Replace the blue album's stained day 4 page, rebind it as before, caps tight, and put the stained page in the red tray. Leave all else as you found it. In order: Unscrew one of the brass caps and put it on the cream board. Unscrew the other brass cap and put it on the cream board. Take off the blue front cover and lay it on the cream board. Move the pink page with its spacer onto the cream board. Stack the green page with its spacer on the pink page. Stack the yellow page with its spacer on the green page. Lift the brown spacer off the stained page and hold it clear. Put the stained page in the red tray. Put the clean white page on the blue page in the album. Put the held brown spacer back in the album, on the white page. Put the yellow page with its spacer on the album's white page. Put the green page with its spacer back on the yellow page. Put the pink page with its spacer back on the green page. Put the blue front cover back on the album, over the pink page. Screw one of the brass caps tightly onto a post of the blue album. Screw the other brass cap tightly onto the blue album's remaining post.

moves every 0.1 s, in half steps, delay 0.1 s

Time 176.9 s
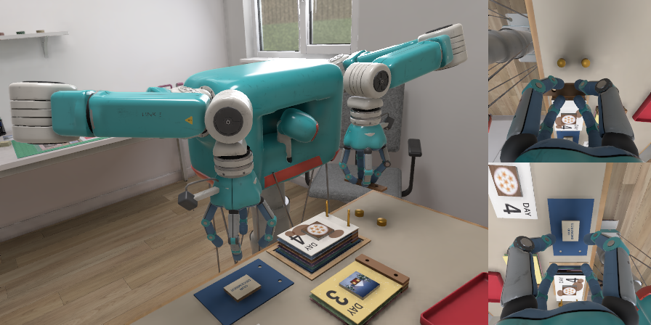C521 R493583381500600500514500599055t500466623i535500623m500534623r465500623e422525389 L564584436500600500599500488025t500519622i520500623m500481623r482500622e623521479

R544498537500528500500i502500501m500502501r498500501 L516498515
R564500551500538500500t500497501i504500501r496500501
R575500559498546501500
R577500563500548500500
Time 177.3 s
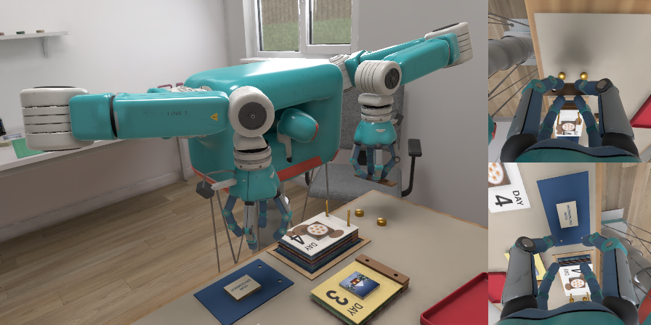C521 R502584388500600500532500595054t500466623i534500623m500534623r466500623e430528384 L567584439500600500599500488025t500519622i520500623m500481623r482500622e625521481

R580500566499548498500e601504470
R579500564499550498500
R576504561500548500500
R565512553500542500500
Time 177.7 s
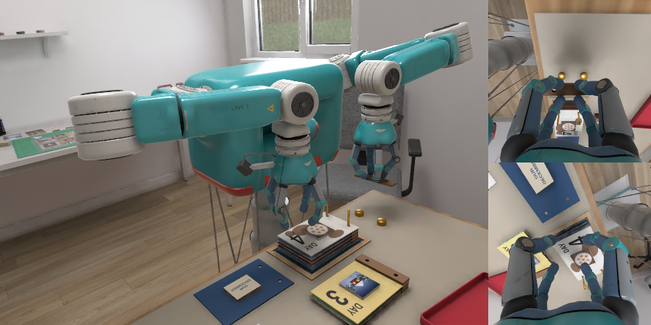C521 R519584402500600500564500577056t500466623i535500623m500535623r465500623e452529377 L567584439500600500599500488025t500519622i520500623m500481623r482500622e625521481

R541518536499528498500
R518522518501512497500
R503516505502504499500
hold
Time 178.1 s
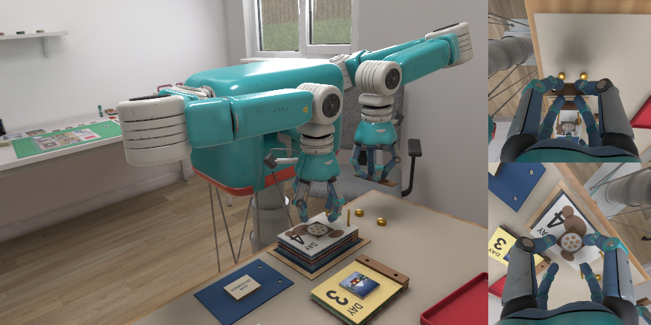C521 R530589409500600500579500562056t500466623i535500623m500535623r465500623e467532376 L567584439500600500599500488025t500519622i520500623m500481623r482500622e625521481

hold
hold
hold
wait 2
R502504504499504498500
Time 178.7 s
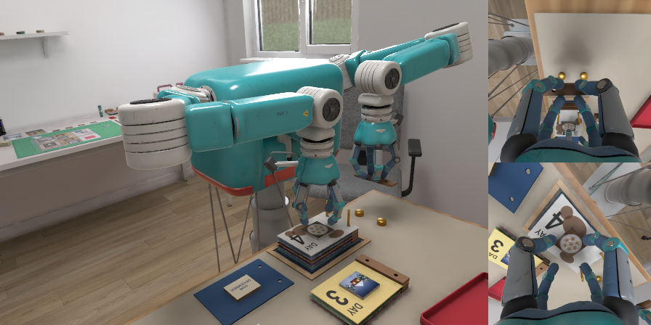C521 R529589409500600500579500561056t500466623i535500623m500535623r465500623e467533376 L567584439500600500599500488025t500519622i520500623m500481623r482500622e625521481

R503514505499506498500
R501528506500504500500
R500536504
R499528503
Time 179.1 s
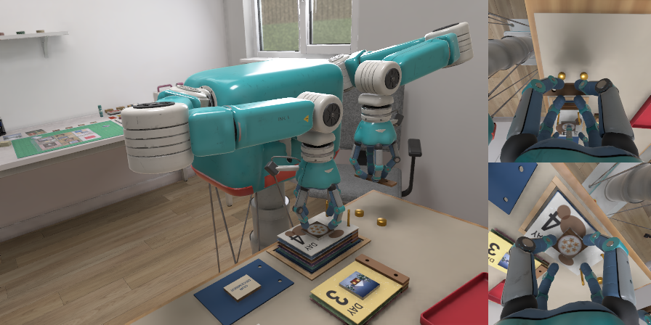C521 R530593410500600500581500559056t500466623i535500623m500535623r465500623e467535375 L567584439500600500599500488025t500519622i520500623m500481623r482500622e625521481

R498518501
hold
hold
hold
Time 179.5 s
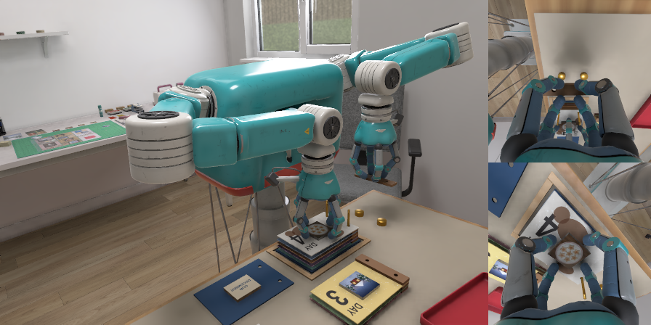C521 R530598410500600500581499559056t500466623i535500623m500535623r465500623e468538375 L567584439500600500599500488025t500519622i520500623m500481623r482500622e625521481

R500496500t500509500i492500500m500492500r508500500
R501494502t500512500i488500500m500488500r512500500
R501494502t500513500i488500500m500488500r512500500
Rt500501499i496500499m500496499r504500499
Rt500504497i495500497m500494497r504500498
